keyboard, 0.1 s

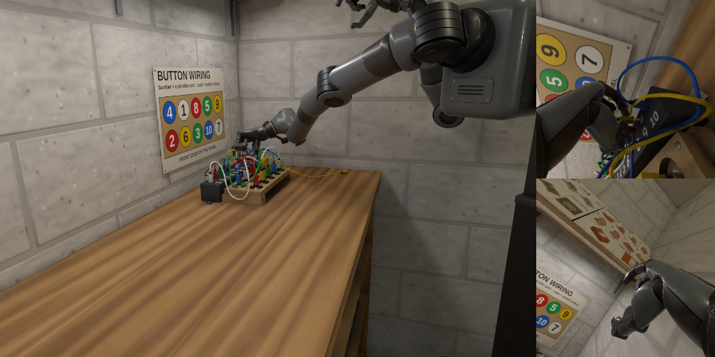R 254 -176 1301, -75 57 33, -53 -82 22, 43, tips 17 6 119, 27 87 120, 6 44 75, -13 40 67. L -111 287 1317, -45 76 -48, 88 27 -39, 0, tips 14 -35 107, 25 -56 109, 6 -45 64, -14 -43 56. Base. Camera 1226, -1 27 96, 100 2 0

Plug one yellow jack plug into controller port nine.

L> d2 w1
